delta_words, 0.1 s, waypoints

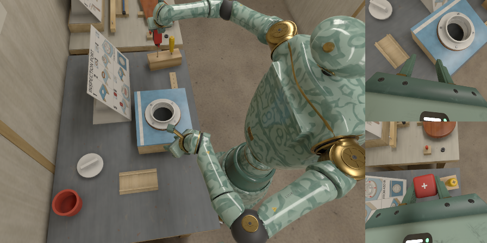R -73 831 1006, -19 82 54, 95 1 32, 42. L 18 879 398, -42 83 37, 68 1 73, 50. Base. Camera 1091, 6 87 49, 100 -7 0

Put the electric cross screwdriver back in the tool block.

R down 7 tipaway 0 close 12 L right 0 ccw 1 B500501500
